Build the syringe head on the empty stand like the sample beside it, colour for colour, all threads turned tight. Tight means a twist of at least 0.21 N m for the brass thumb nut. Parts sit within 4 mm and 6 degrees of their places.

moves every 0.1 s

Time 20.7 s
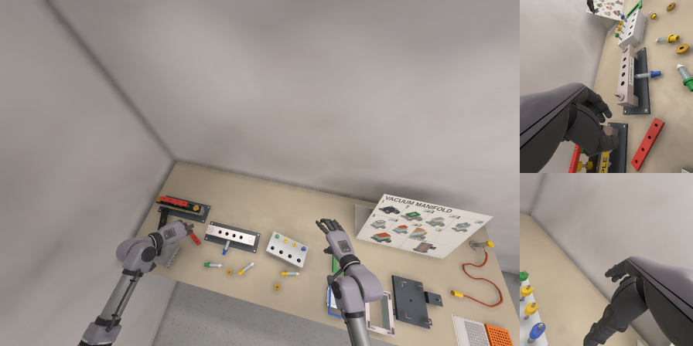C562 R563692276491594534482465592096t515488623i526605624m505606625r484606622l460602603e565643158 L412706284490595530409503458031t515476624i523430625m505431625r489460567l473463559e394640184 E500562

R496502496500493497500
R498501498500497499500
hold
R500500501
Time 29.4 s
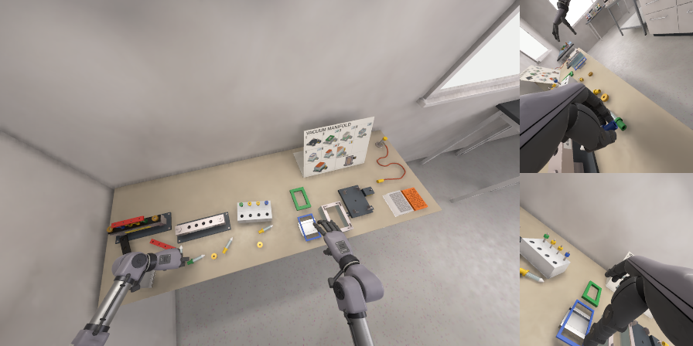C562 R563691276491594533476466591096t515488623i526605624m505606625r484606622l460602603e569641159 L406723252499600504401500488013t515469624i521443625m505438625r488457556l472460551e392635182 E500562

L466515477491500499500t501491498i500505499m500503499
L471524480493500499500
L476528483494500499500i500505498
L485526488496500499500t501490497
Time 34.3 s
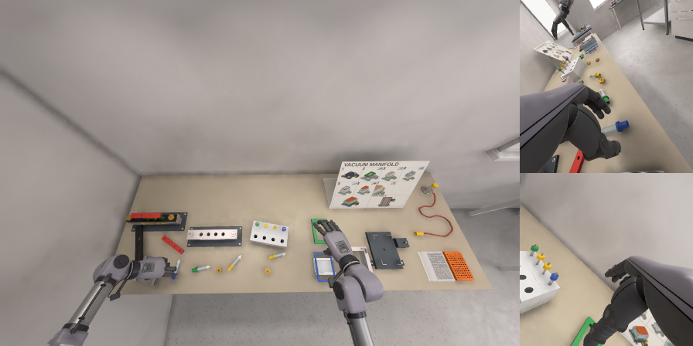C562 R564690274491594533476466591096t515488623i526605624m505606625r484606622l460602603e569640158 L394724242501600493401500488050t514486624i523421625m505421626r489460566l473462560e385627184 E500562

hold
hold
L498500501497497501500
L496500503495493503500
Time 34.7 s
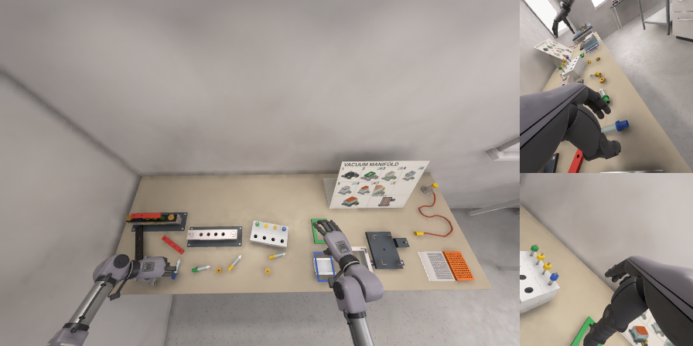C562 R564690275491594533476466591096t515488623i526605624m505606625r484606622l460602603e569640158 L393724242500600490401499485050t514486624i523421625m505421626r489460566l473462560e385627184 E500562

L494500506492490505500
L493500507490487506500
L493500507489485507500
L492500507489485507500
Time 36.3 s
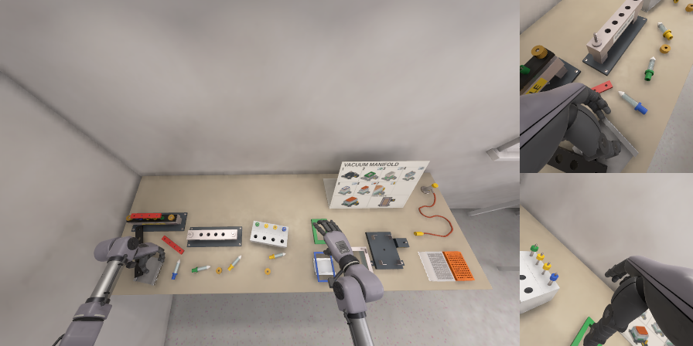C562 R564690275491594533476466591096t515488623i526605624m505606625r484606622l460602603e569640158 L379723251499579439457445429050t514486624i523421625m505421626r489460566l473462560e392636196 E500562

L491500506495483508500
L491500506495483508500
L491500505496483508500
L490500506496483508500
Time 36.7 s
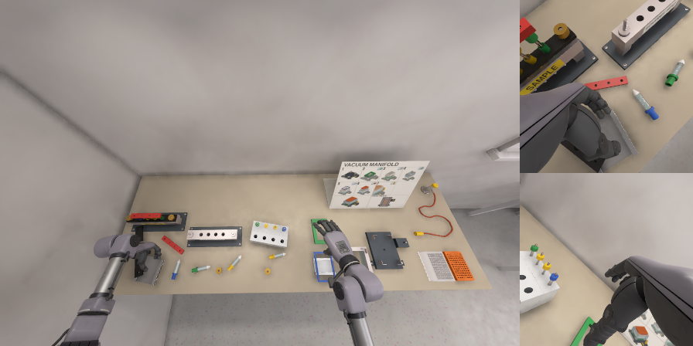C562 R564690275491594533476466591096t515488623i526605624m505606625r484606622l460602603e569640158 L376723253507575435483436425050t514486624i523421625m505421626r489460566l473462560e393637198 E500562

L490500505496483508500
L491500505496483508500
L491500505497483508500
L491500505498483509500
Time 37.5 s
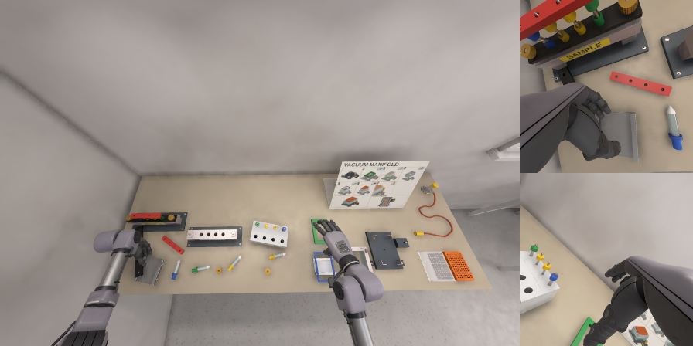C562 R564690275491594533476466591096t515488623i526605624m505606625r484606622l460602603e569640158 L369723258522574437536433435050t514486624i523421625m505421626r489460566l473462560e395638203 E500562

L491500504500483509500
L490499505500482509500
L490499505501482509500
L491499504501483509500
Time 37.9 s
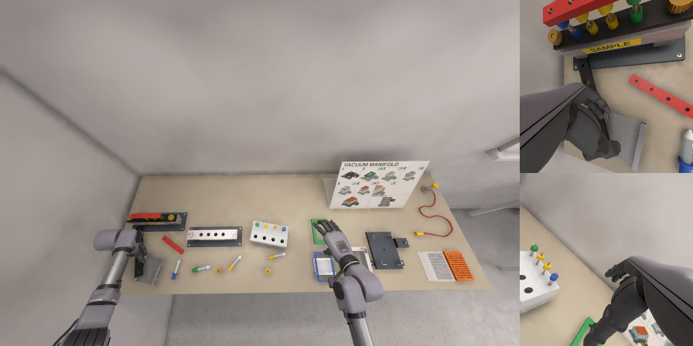C562 R564690275491594533476466591096t515488623i526605624m505606625r484606622l460602603e569640158 L365722260528578444559440446050t514486624i523421625m505421626r489460566l473462560e395639204 E500562

L492500504501483509500
L492500504501483509500
L491499504502483509500
L491498504503483510500
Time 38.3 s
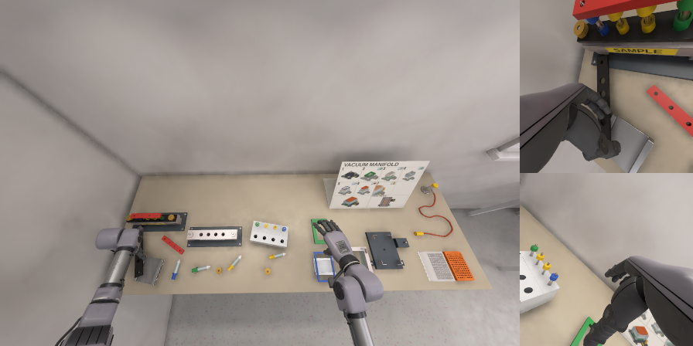C562 R564690275491594533476466591096t515488623i526605624m505606625r484606622l460602603e569640158 L361722262531583453578449462050t514486624i523421625m505421626r489460566l473462560e396640205 E500562

L491499504503483510500
L493499504504483510500
L492499504504484509500
L492499503504484509500
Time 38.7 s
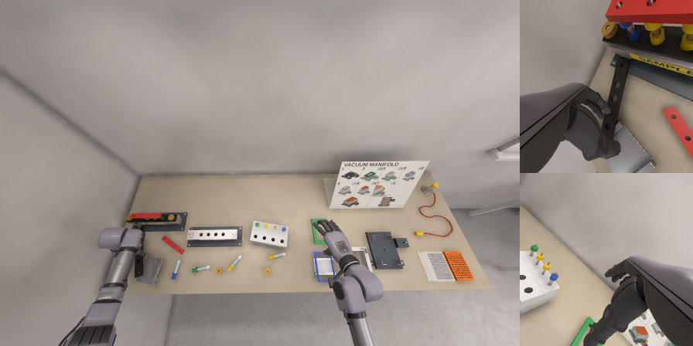C562 R564690274491594533476466591096t515488623i526605624m505606625r484606622l460602603e569640158 L358722264529589465591462480050t514486624i523421625m505421626r489460566l473462560e398640205 E500562

L492499504505483510500
L492499504505483510500
L492500503505484510500
L492499504506484510500
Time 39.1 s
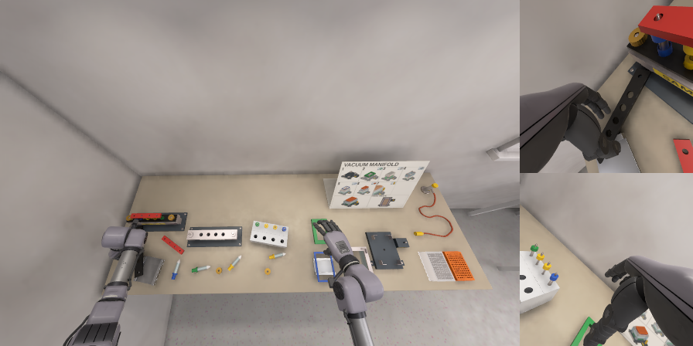C562 R564690275491594533476466591096t515488623i526605624m505606625r484606622l460602603e569640158 L354722266523595478597477501050t514486624i523421625m505421626r489460566l473462560e399642206 E500562

L493499504507485510500
L493499504507485510500
L493500503507485510500
L493500503507485510500
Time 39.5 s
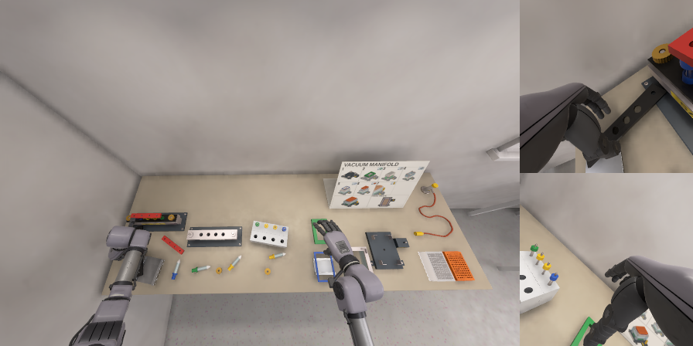C562 R564690275491594533476466591096t515488623i526605624m505606625r484606622l460602603e569640158 L351722268512599492597490521050t514486624i523421625m505421626r489460566l473462560e401643206 E500562

L494499503506488508500
L496499503505491506500
L498500501503495504500
hold
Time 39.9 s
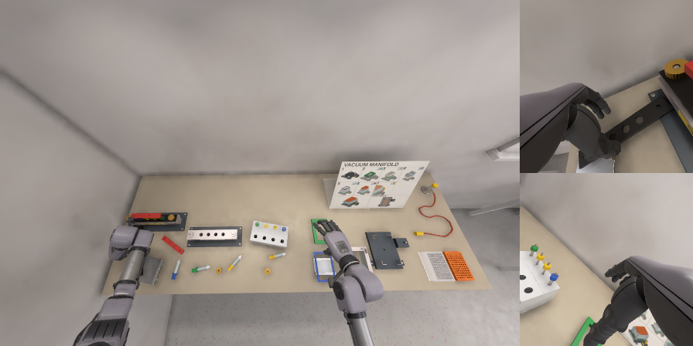C562 R564690275491594533476466591096t515488623i526605624m505606625r484606622l460602603e569640158 L349722269505600499595496532050t514486624i523421625m505421626r489460566l473462560e403644207 E500562

L500501500500500500500
hold
Lt501498500i500501500m500501499
L500504499
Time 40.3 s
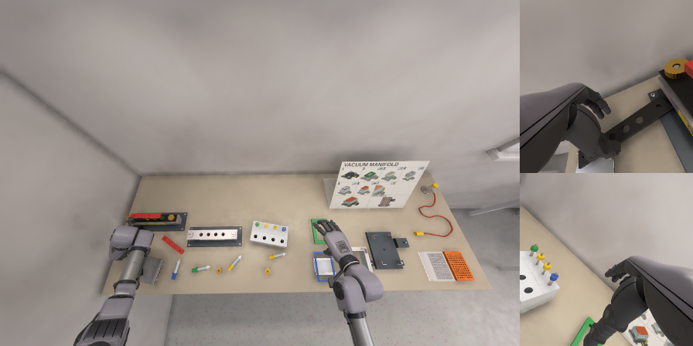C562 R564690275491594533476466591096t515488623i526605624m505606625r484606622l460602603e569640158 L349722269505600499595495531049t515485624i523421625m505421625r489460566l473462560e403644207 E500562

L499509497m500501500
L499518496i500501500
L499524497
L500525498
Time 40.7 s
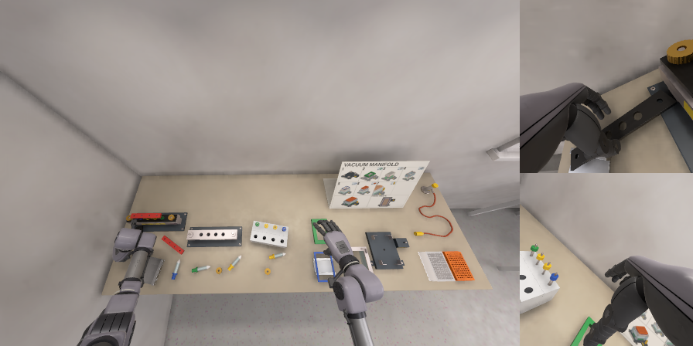C562 R564690275491594533476466591096t515488623i526605624m505606625r484606622l460602603e569640158 L348730268505600499595495531047t515484624i523422625m505422625r489460566l473462560e406645210 E500562

L501522499
L500515500500500500500
L501509500
hold
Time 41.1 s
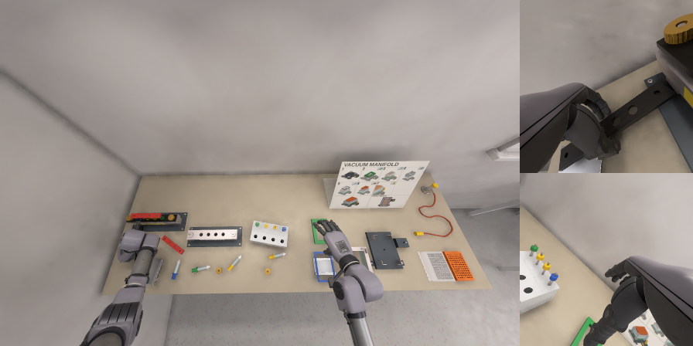C562 R564690275491594533476466591096t515488623i526605624m505606625r484606622l460602603e569640158 L349736268505600499595495531047t515484624i523422625m505422625r489460566l473462560e408646215 E500562

hold
hold
Lt500499500i500501500m500502500
L499500500t500495500i500505500m500505500
Lm500505500
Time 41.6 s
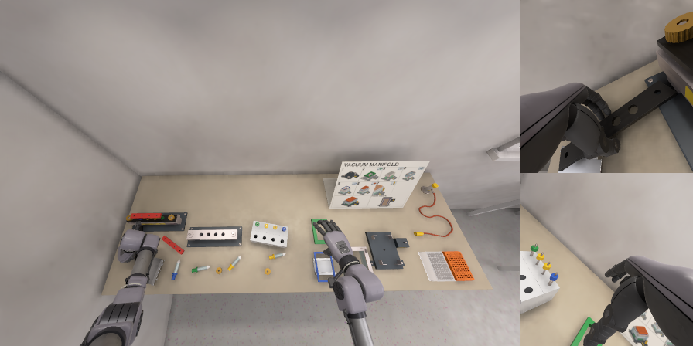C562 R564690275491594533476466591096t515488623i526605624m505606625r484606622l460602603e569640158 L349736268505600499595495531042t515482624i523425625m505425625r489460566l473462560e409646215 E500562

Lt500496500i500505500m500505500
Lt500496500i500505500m500505500
Lt500496500i500504500m500505500
Lt500496500i500505500m500505500
Lt500495499i500502500m500503499
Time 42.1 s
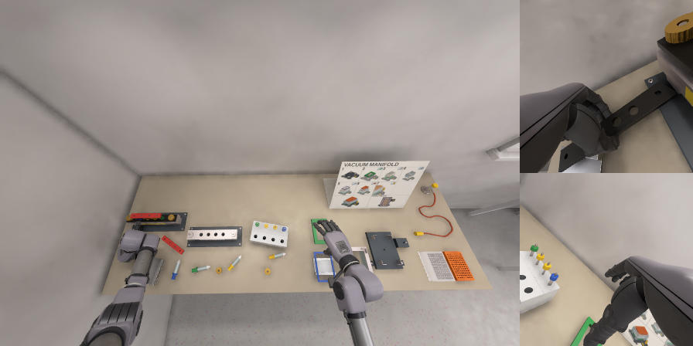C562 R564690275491594533476466591096t515488623i526605624m505606625r484606622l460602603e569640158 L348735268505600499595495531033t515479625i522431626m505431626r489460566l473462560e408646216 E500562

Lt501484496i500506498m500507497r500499498l500500498
Lt502474492i499511497m500511495r500500497
Lt502472491i499513496m500513495r500500497l500500497
L500498500t502472491i499515496m500515495r500500497
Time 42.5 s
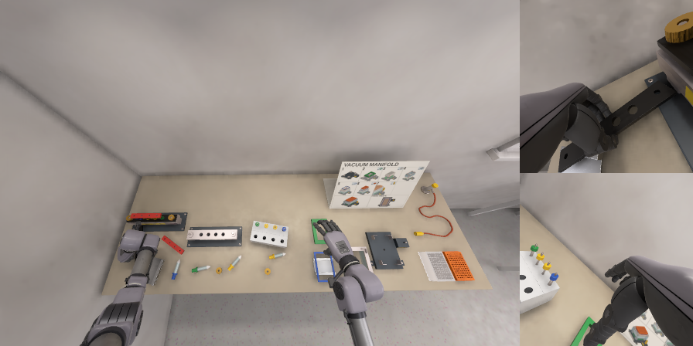C562 R564690275491594533476466591096t515488623i526605624m505606625r484606622l460602603e569640158 L349736268505600499595495531030t515476624i522431625m505431625r489460563l473462557e408646216 E500562

L500496500r500500497l500500498
L497493498r500500497l500500498
L493493496t503472491r500499497l500500498
L491494495
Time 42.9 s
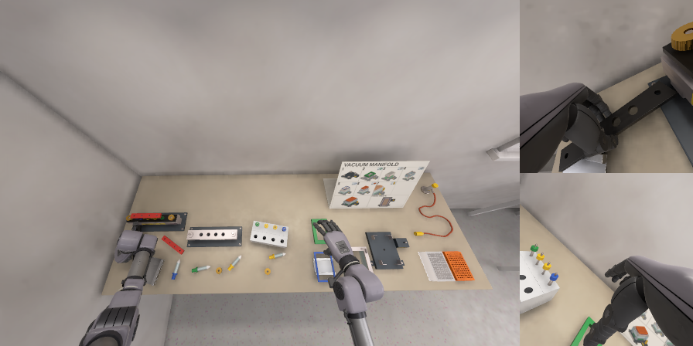C562 R564690275491594533476466591096t515488623i526605624m505606625r484606622l460602603e569640158 L347733267505600499595495531030t515476624i522431625m505431625r488459559l473462555e407645213 E500562

L492497495r500499498l500499498
hold
Lt504472491r500499498l500499498
L500500500
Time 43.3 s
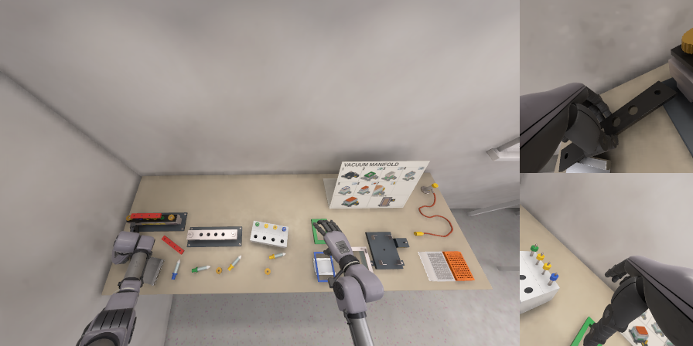C562 R564690275491594533476466591096t515488623i526605624m505606625r484606622l460602603e569640158 L345733266505600499595495531030t515476624i522431625m505431625r488458557l473461552e406645212 E500562

hold
Lr500499499l500499499
L501498498500498500500
L503497496499494500500
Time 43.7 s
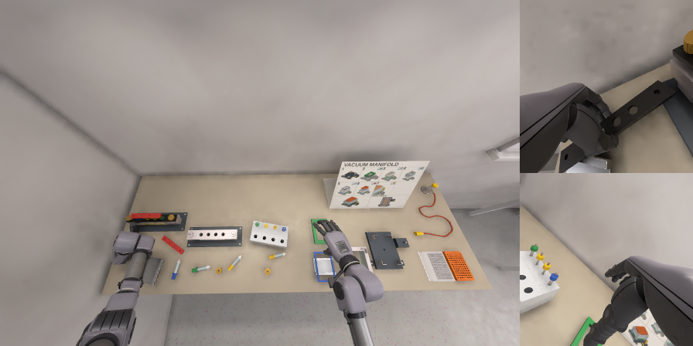C562 R564690275491594533476466591096t515488623i526605624m505606625r484606622l460602603e569640158 L346732265505600499594495533030t515476624i522431625m505431625r488457555l472460551e405645212 E500562

L506496493499489501500
L509495492499485501500
L511495490499483501500
L511494489499481501500
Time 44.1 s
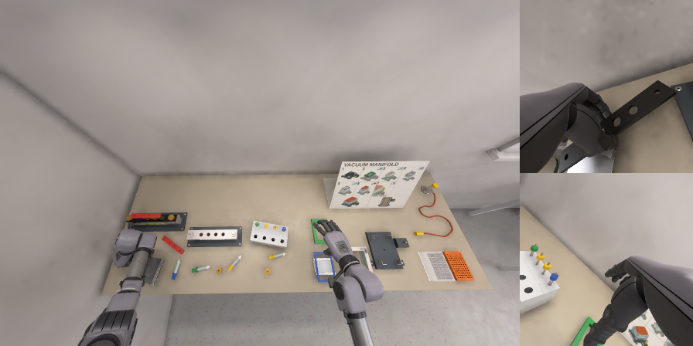C562 R564690275491594533476466591096t515488623i526605624m505606625r484606622l460602603e569640158 L349730261504600499585497553030t515476624i522431625m505431625r488457555l472460551e406645211 E500562

L511495489499480501500
L511496488498480501500
L511498489498481501500
L511499489499480501500
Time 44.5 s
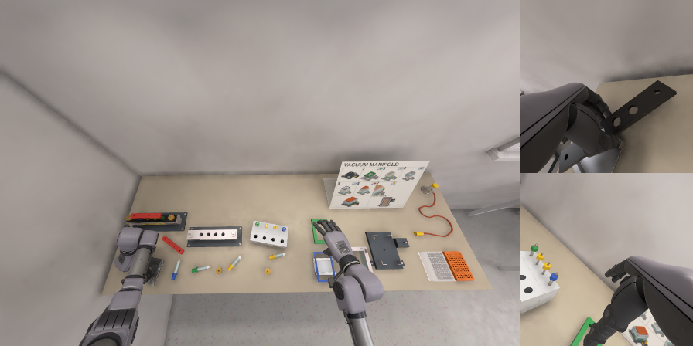C562 R564690275491594533476466591096t515488623i526605624m505606625r484606622l460602603e569640158 L354729257503600498566500575030t515476624i522431625m505431625r488457555l472460551e407645212 E500562

L511501488499480502500
L511502489499480502500
L511504489498481501500
L511504489498481501500
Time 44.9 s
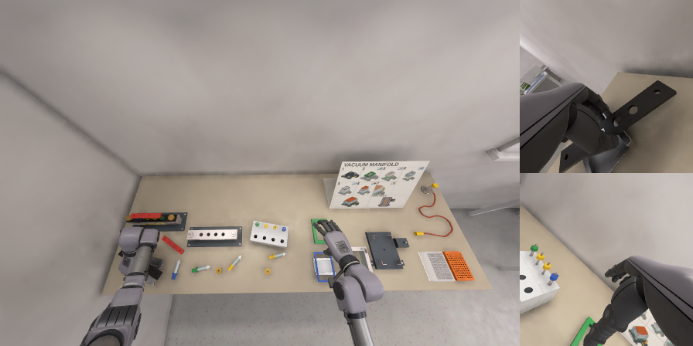C562 R564690275491594533476466591096t515488623i526605624m505606625r484606622l460602603e569640158 L358730252501600497542502591030t515476624i522431625m505431625r488457555l472460551e408645214 E500562

L511505489499481501500
L510507490499483501500
L507508492499487500500
L504508496500492500500
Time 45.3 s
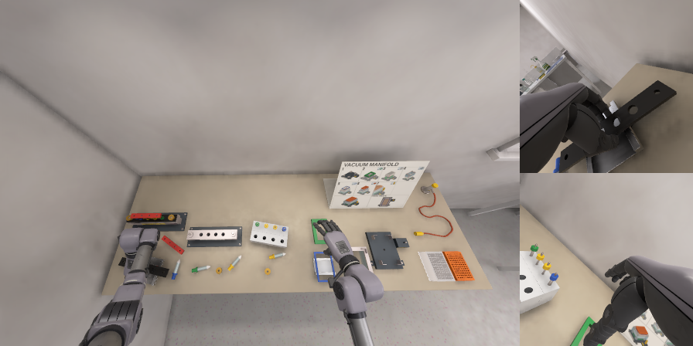C562 R564690275491594533476466591096t515488623i526605624m505606625r484606622l460602603e569640158 L362733248500600496522504598030t515476624i522431625m505431625r488457555l472460551e408645217 E500562

L502506498500496500500
L501504499
L500502500
hold
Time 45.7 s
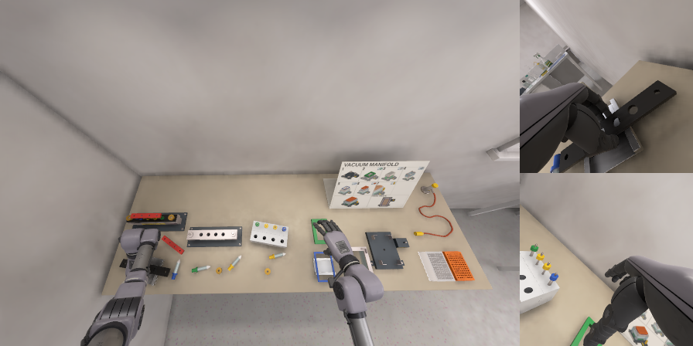C562 R564690275491594533476466591096t515488623i526605624m505606625r484606622l460602603e569640158 L362735247500600496519504598030t515476624i522431625m505431625r488457555l472460551e409645218 E500562

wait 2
Lt501485497i499507499m500507498
Lt500499500i500501500m500501500
Lt500501500i500499500m500499500
hold
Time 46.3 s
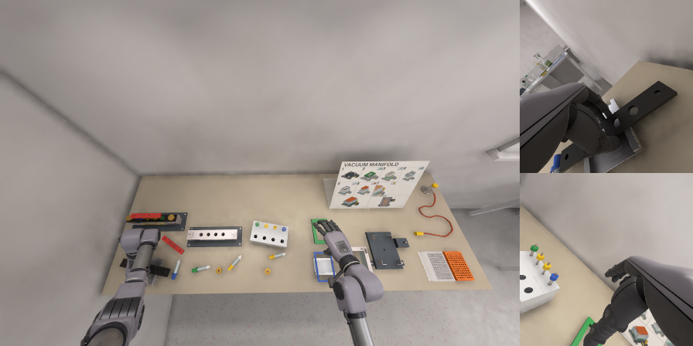C562 R564690275491594533476466591096t515488623i526605624m505606625r484606622l460602603e569640158 L362735248500600496520504598034t515479625i523430625m505430626r488457555l472460551e409645218 E500562

Lt500500499i500499500m500499500
Li500499500
Lt500504500i500495500m500495500r500500501
Lt500507500i501493500m500492499r500502505l500501504
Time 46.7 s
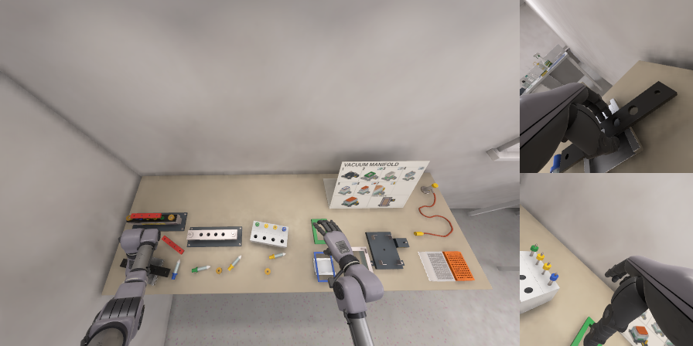C562 R564690275491594533476466591096t515488623i526605624m505606625r484606622l460602603e569640158 L362735248500600496520504598040t515481624i523426625m505427626r488457556l472460551e409645218 E500562

Lt500506500m500494499r500501505
Lt500502500r500501505l500501505
Lr500501505l500501504
Lr500501505l500501504
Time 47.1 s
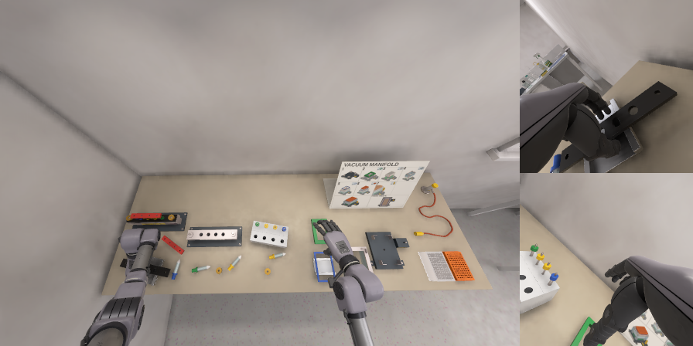C562 R564690275491594533476466591096t515488623i526605624m505606625r484606622l460602603e569640158 L362735247500600496520504598048t515485624i523422625m505422625r489459563l473462558e409645218 E500562

Lr500501504
hold
hold
L500497500
L500492501
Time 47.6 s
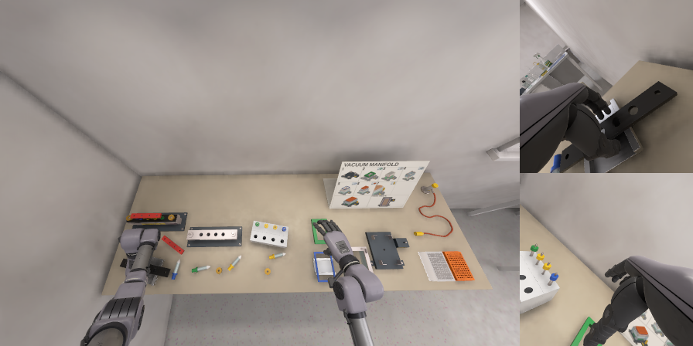C562 R564690275491594533476466591096t515488623i526605624m505606625r484606622l460602603e569640158 L362734248500600496520504598047t515484624i523422625m505422625r489460566l473462559e409645218 E500562

L501483502500501501500
L503476504501503502500t500498500i500502500m500501500
L508472508502507503500t500495500i500505500m500505500
L513473512503511505500
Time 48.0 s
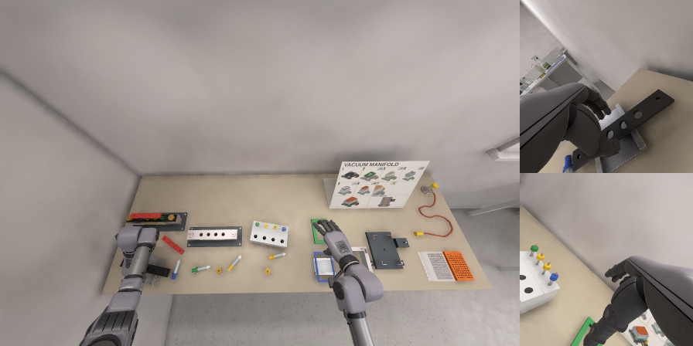C562 R564690274491594533476466591096t515488623i526605624m505606625r484606622l460602603e569640158 L364725250497600498524503597044t515483624i523424625m505424625r489460566l473462559e407645210 E500562

L517477516504514506500t500496500i500505500m500505500
L519480518505516507500t500496500i500505500m500504500
L520481520506518507500m500504500
L520481520505518508500t500497500
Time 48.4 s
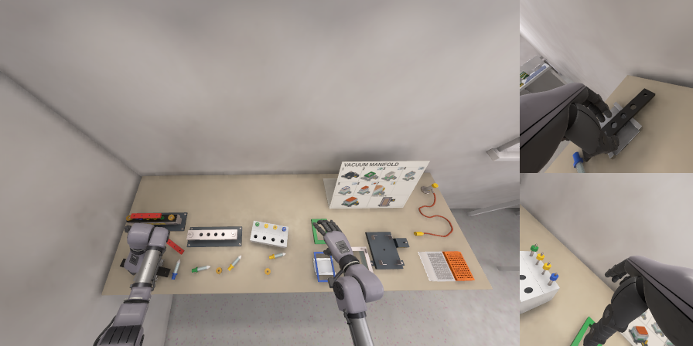C562 R564690275491594533476466591096t515488623i526605624m505606625r484606622l460602603e569640158 L371716257488599506545500589033t515478624i523430625m505430625r489460566l473462559e413648202 E500562

L520481520505518508500t500495499i500503499m500503499r500500499
L520481520506517508500t499500500i500501500m500501500r500501500
L519481519506517508500t500499500i500501500r500501500
L517483517505516507500t501492498i500504499m500504499r500500498l500500498
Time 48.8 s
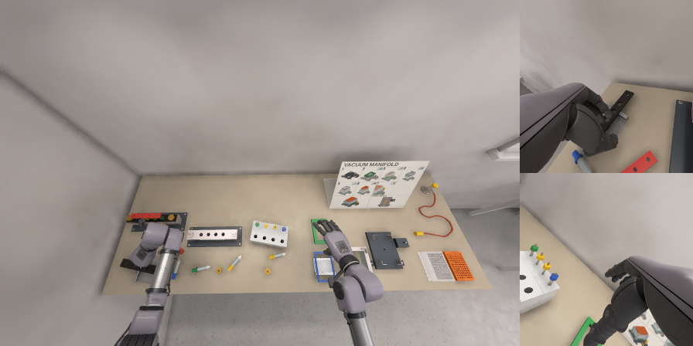C562 R564690275491594533476466591096t515488623i526605624m505606625r484606622l460602603e569640158 L378708266480596518566500575029t515475624i522432625m505432625r489461566l473462559e422651198 E500562

L513488513503512505500t500499500i500501500m500500501r500499500l500501500
L509492509502508504500t500502501i500498501m500498501
L504496504m500497501l500500501
L501499501501501501500i500498500
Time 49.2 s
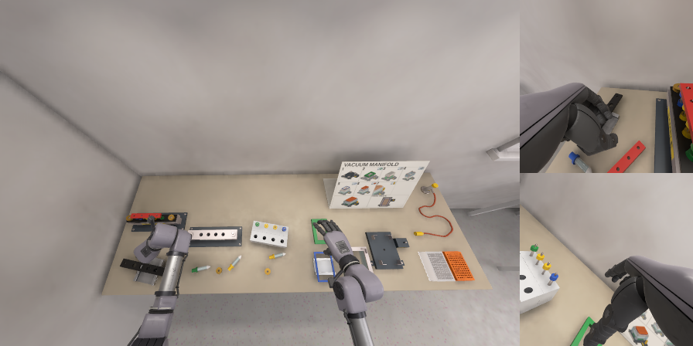C562 R564690275491594533476466591096t515488623i526605624m505606625r484606622l460602603e569640158 L382704270477595523575502566028t515475624i522432626m505431626r489460566l473463559e428652196 E500562

L500500500
hold
hold
B497500495
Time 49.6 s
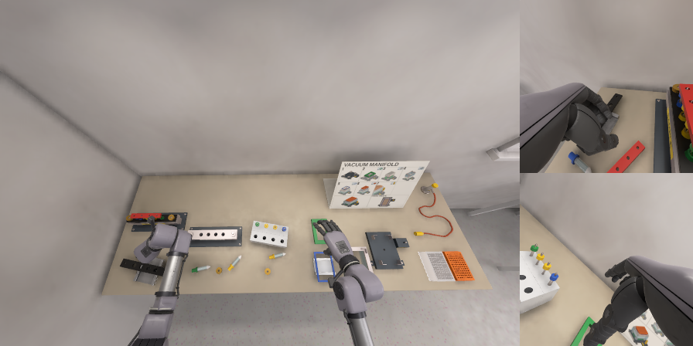C562 R564690275491594533476466591096t515488623i526605624m505606625r484606622l460602603e569640158 L382704270477594524575501566030t515476625i522431625m505431625r489460566l473462559e428652196 E500562

B493500487
B489499476
B484498466
B480498457
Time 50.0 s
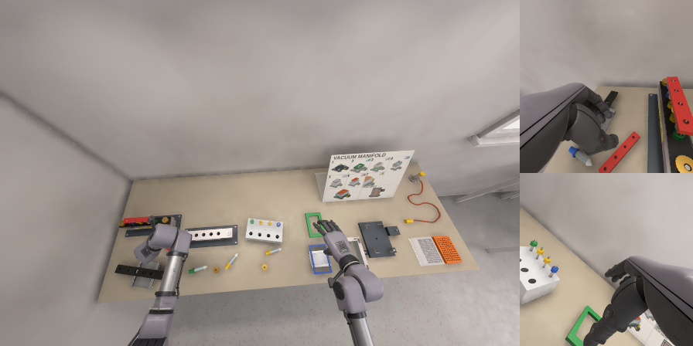C562 R571693274492594533477466591096t515488623i526605624m505606625r484606622l460602603e575643159 L389707272477594524576501565030t515476625i522431625m505431625r489460566l473462559e434655197 E500562

B476499449
B472499442
B468498434
B465498428
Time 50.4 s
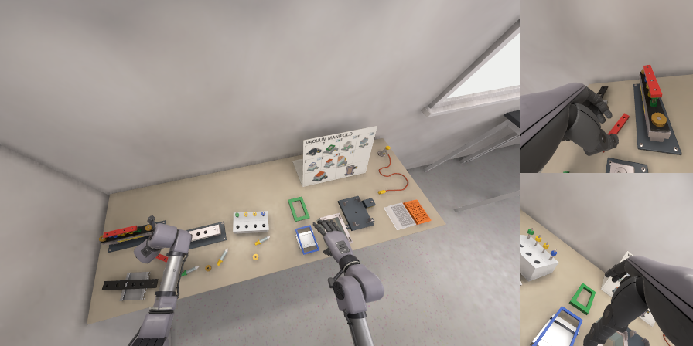C561 R569688276492594533479466592096t515488623i526605624m505606625r484606622l460602603e571639162 L387702278478594525577501564030t515476625i522431625m505431625r489460566l473462559e429651202 E500562

B463499423
B462499420
B460499416
B459499414
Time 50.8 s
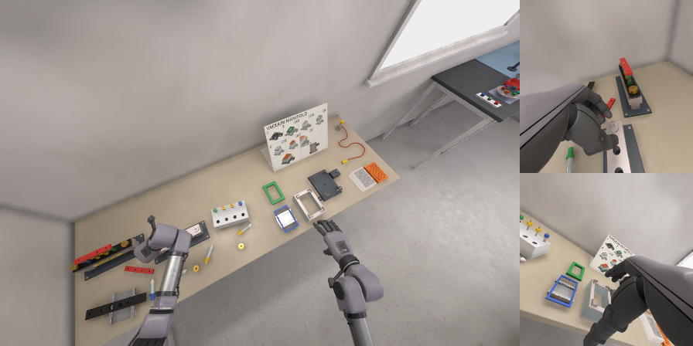C563 R569691269492594533478466591096t515488623i526605624m505606625r484606622l460602603e573641156 L388705269478594524576502564030t515476625i522431625m505431625r489460566l473462559e431654194 E500562

B459499415
B461499417
B462499419
B462498421
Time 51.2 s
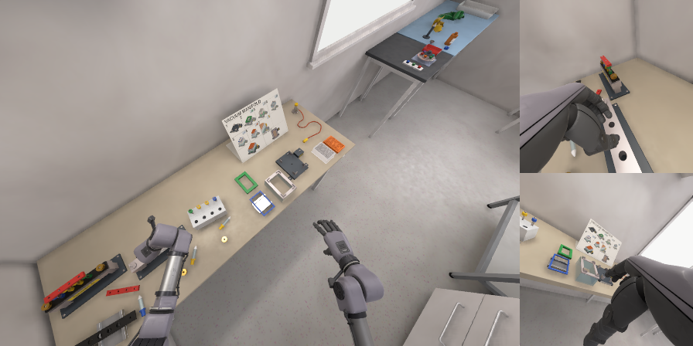C562 R563689271492594533479466591096t515488623i526605624m505606625r484606622l460602603e566640157 L382703272478594524577502564030t515476625i522431625m505431625r489460566l473462559e424652196 E500562

B465498426
B467499431
B471499438
B474498445
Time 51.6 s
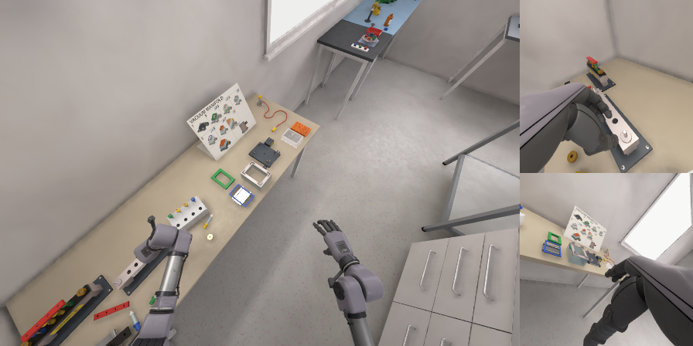C562 R567693271491594533476466591096t515488623i526605624m505606625r484606622l460602603e573643157 L385707267477594524575502566030t515476625i522431625m505431625r489460566l473462559e431656193 E500562

B477498451
B481499460
B486499471
B491499481
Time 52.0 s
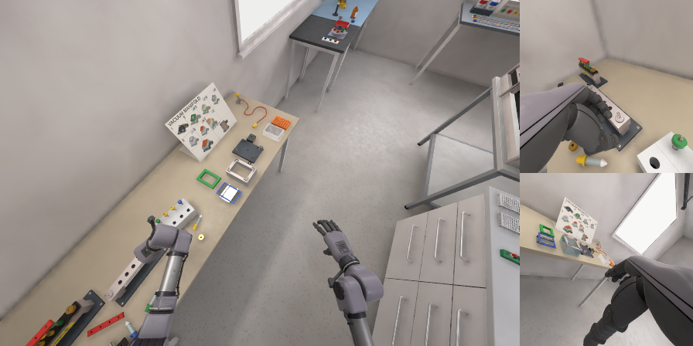C563 R565692271491594533476466591096t515488623i526605624m505606625r484606622l460602603e570642155 L383706268477594524575502566030t515476625i522431625m505431625r489460566l473462559e428654193 E500562

B495499490
hold
hold
hold
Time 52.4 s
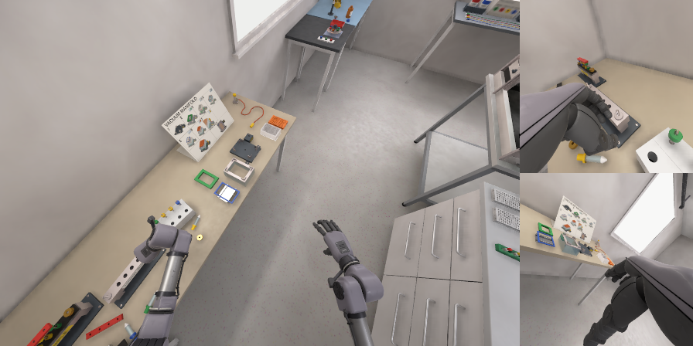C563 R564692272491594533476466591096t515488623i526605624m505606625r484606622l460602603e569642155 L382706267477594524575501566030t515476625i522431625m505431625r489460566l473462559e428654193 E500562

hold
hold
L503502502500502500500
L507505505500505500500
L513510510500510499500
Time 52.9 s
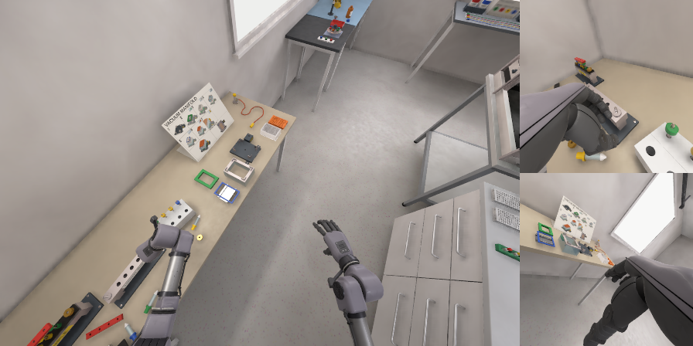C563 R564692272491594533476466591096t515488623i526605624m505606625r484606622l460602603e569642155 L384707269478594525578501563030t515476625i522431625m505431625r489460566l473462559e429655193 E500562

L517513514500514499500
L522516517500517499500
L525518519500519499500
L526519520500520498500
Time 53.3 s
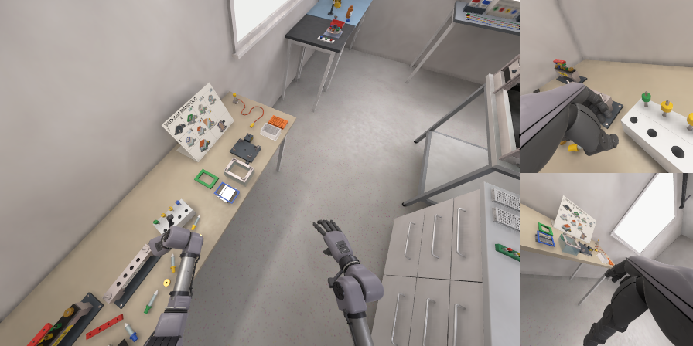C563 R564692272491594533476466591096t515488623i526605624m505606625r484606622l460602603e569642155 L394714276487595529591500541030t515476625i522431625m505431625r489460566l473462559e437656194 E500562

L525518520500520498500
L524518519501519498500
L524518519501519499500
L523517518500518499500
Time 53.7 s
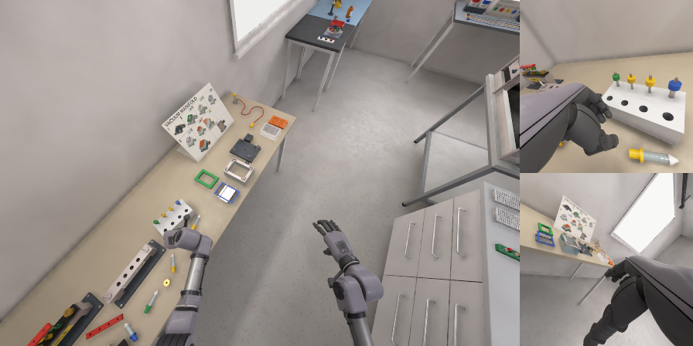C563 R564692272491594533476466591096t515488623i526605624m505606625r484606622l460602603e569642155 L405722284497595531599498515030t515476625i522431625m505431625r489460566l473462559e443656195 E500562

L520515517500516498500
L515511513501512498500
L510507507501508499500
L504503503500504500500
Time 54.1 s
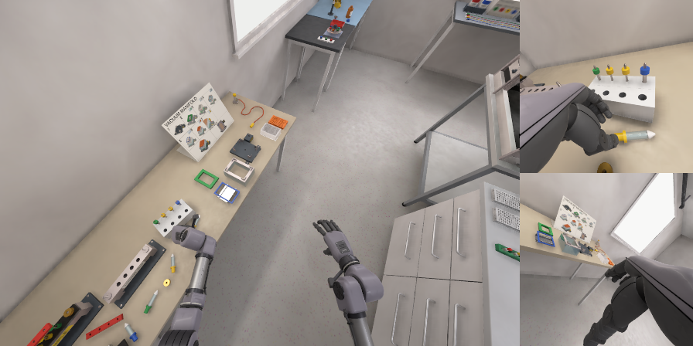C563 R564692272491594533476466591096t515488623i526605624m505606625r484606622l460602603e569642155 L411726289504595531600497499030t515476625i522431625m505431625r489460566l473462559e446656196 E500562

L501501501
hold
hold
L500505500
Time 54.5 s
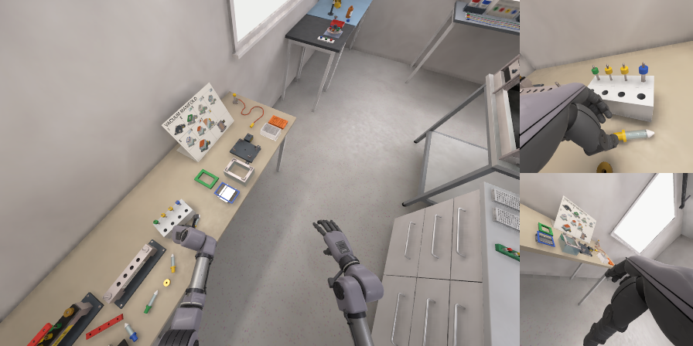C563 R564692272491594533476466591096t515488623i526605624m505606625r484606622l460602603e569642155 L411726289504595531600497499030t515476625i522431625m505431625r489460566l473462559e446656197 E500562

L500511500t500498500i500501500m500502500
L500519501t500495499m500502499
L501524502t500499500i500501500m500501500
L501524502
